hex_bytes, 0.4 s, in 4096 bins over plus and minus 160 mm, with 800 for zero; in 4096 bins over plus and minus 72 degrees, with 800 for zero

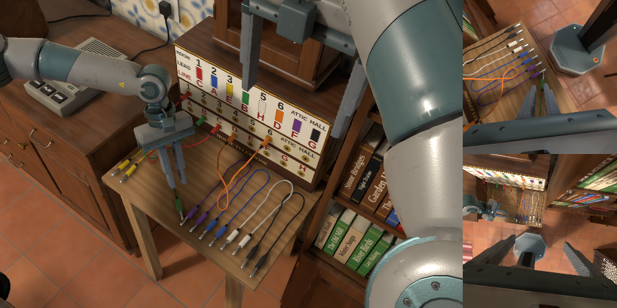R 92 367 374, 0 100 0, 80 0 -60, 128. L -112 824 552, 15 93 -34, -85 -5 -52, 19. Base. Camera 917, 2 79 61, 100 -3 0

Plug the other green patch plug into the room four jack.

8008008008008008000007D082F9437D78398B3D8F800800800
